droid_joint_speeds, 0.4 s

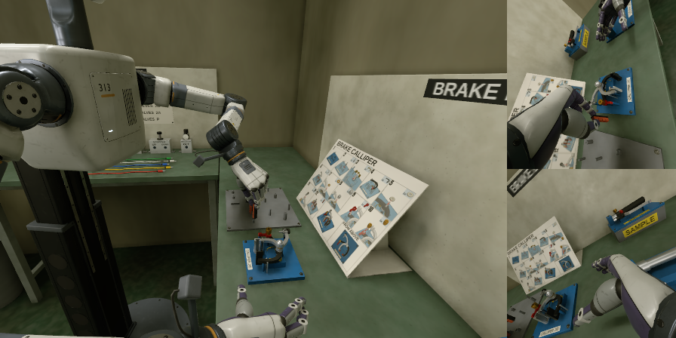R joints -2 40 -5 93 105 -37 5, 538 -264 84, 18 91 -36, 98 -20 0, 96, tips 15 -12 123, 21 106 124, 4 106 125, -13 107 122, -28 104 102. L joints 76 29 -97 117 35 -70 50, 487 11 124, 18 20 -96, -72 69 1, 0, tips 15 -36 124, 16 -57 125, 6 -45 63, -10 -43 56, -22 -42 51. Torso joints 791. Base. Camera 520 -575 474, -6 93 -37, 100 8 2

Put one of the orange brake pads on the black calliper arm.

[0.00, 0.00, 0.00, 0.00, 0.00, 0.00, 0.00, 0.00, 0.000, 0.000, 0.000, 0.000, 0.000, 0.000, 0.000, 0.000, 0.000, 0.000, 0.000, 0.000, 0.000, 0.000, 0.000, 0.08, -0.25, -0.01, -0.33, 0.32, 0.47, -0.66, 1.00, 0.000, 0.000, 0.000, 0.000, 0.000, 0.000, 0.000, 0.000, 0.000, 0.000, 0.000, 0.000, 0.000, 0.000, 0.000, 0.000, 0.000, 0.000, 0.000]
